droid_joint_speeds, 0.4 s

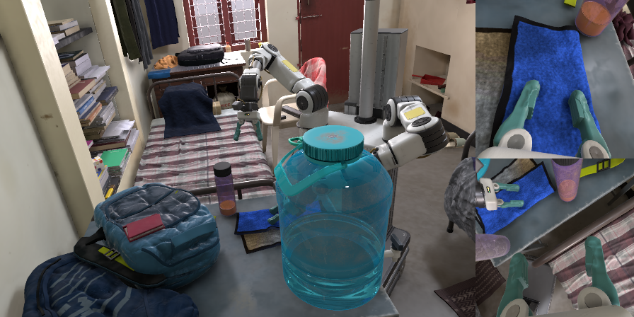R joints 104 57 108 129 125 -50 4, 420 -233 205, 47 23 -85, 43 -90 0, 72. L joints 35 81 67 97 102 -17 -5, 552 -49 22, 38 -67 -64, -87 -50 0, 38. Torso joints 508. Camera 1311 515 717, -66 -60 -45, -63 77 -11

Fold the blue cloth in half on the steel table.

[0.00, 0.00, 0.00, 0.00, 0.00, 0.00, 0.00, 0.00, 0.01, 0.02, 0.02, 0.00, 0.02, -0.02, -0.05, 0.47, 0.000]
